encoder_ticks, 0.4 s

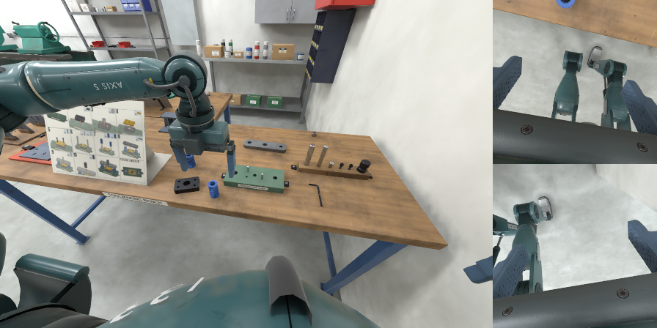R joints 50 111 -43 135 -75 87 -151, 256 -395 168, 0 0 -100, 0 -100 0, 110. L joints 109 46 -94 117 -74 92 -109, 384 161 199, 0 0 -100, 0 -100 0, 110. Torso joints 420. Base. Head 10 42. Camera 112 15 475, 74 13 -66, 18 -98 0
2617,3309,1553,3582,1198,3033,331,110,3286,2571,977,3380,1204,3100,808,110,420,0,0,2048,2165,2522

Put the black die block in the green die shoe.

2619,3314,1549,3582,1199,3029,326,110,3287,2569,978,3381,1205,3100,811,110,420,84,58,2051,2165,2522
